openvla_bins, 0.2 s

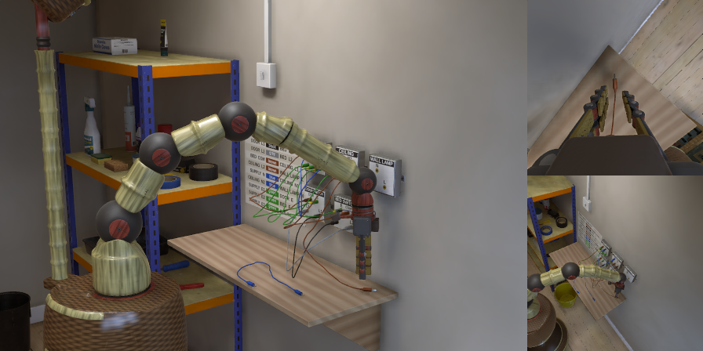R 299 286 2122, 4 97 23, -21 24 -95, 29. Base. Camera 854, 0 -97 -24

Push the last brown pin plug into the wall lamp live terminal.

128 137 130 128 128 128 34 128 128 128
